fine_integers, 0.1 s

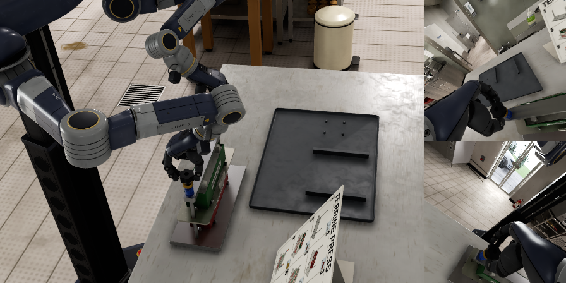R 448 -96 245, 0 0 -100, -96 -27 0, 34, tips 15 21 125, 24 71 126, 6 70 126, -10 41 66, -21 39 60. L 379 162 244, 0 0 -100, -84 -54 0, 35, tips 15 -21 124, 24 -70 125, 6 -72 125, -10 -40 66, -22 -39 59. Base. Camera 1066 -862 1151, -44 63 -64, 86 50 -10
44753,-9581,24467,25001,-18983,7,3424,1506,2123,12466,2354,7071,12552,624,7024,12571,-981,4065,6570,-2096,3873,5986,37938,16161,24433,-27502,15120,-46,3498,1477,-2128,12429,2370,-7044,12522,643,-7208,12496,-972,-4019,6583,-2153,-3946,5949,0,0,0

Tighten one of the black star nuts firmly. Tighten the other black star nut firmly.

44688,-9601,24453,24991,-18976,9,2972,1508,2028,12466,2354,6512,12553,624,6416,12572,-987,4073,6505,-2110,3882,5955,37988,16180,24357,-27501,15122,-35,2822,1476,-2411,12429,2362,-6581,12513,643,-6801,12497,-976,-4069,6559,-2134,-3948,5955,-1,-3,-3
